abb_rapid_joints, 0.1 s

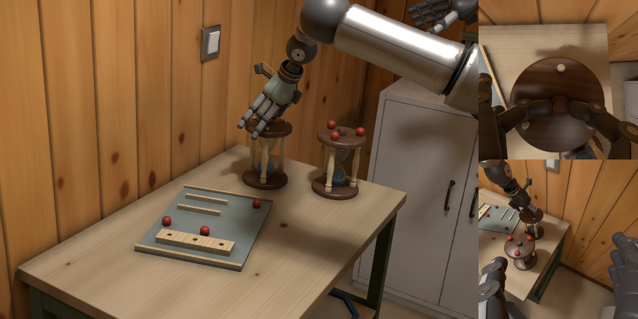R joints 98 78 -55 139 -66 6 -155, 489 -197 1271, 67 50 -55, 66 -73 15, 126, tips 0 -75 145, 23 74 147, 0 74 147, -23 74 147. L joints 108 24 -114 83 -63 -2 -114, 704 140 1015, 40 -1 -91, 9 -99 5, 17, tips 0 20 129, 23 -86 142, 0 -15 131, -23 -77 145. Torso joints 755. Base. Camera -293 1260 1558, 64 -65 -40, -70 -71 5
T_ROB_R: MoveAbsJ [98.2,78.2,-54.5,139.4,-66.3,5.7,-154.7], vmax, fine, tool0;
T_ROB_R: g_MoveTo 126.1;
T_ROB_R: Set_thumb [0.0,-75.3,145.1];
T_ROB_R: Set_index [23.0,73.6,146.7];
T_ROB_R: Set_middle [0.0,73.6,146.7];
T_ROB_R: Set_ring [-23.0,73.6,146.7];
T_ROB_L: MoveAbsJ [107.8,23.6,-113.8,82.6,-62.7,-2.1,-114.2], vmax, fine, tool0;
T_ROB_L: g_MoveTo 17.4;
T_ROB_L: Set_thumb [0.0,20.2,129.2];
T_ROB_L: Set_index [23.0,-85.6,142.1];
T_ROB_L: Set_middle [0.0,-14.9,130.8];
T_ROB_L: Set_ring [-23.0,-77.5,145.1];
Set_torso [754.6];
Set_base [0.0,0.0,0.0];

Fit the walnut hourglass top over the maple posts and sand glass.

T_ROB_L: MoveAbsJ [107.4,23.7,-113.9,82.6,-62.4,-2.4,-114.2], vmax, fine, tool0;
T_ROB_L: g_MoveTo 2.8;
T_ROB_L: Set_thumb [0.0,10.2,123.7];
T_ROB_L: Set_index [23.0,-86.7,141.1];
T_ROB_L: Set_middle [0.0,1.1,120.9];
T_ROB_L: Set_ring [-23.0,-77.1,145.2];
Set_base [0.0,-0.1,0.0];
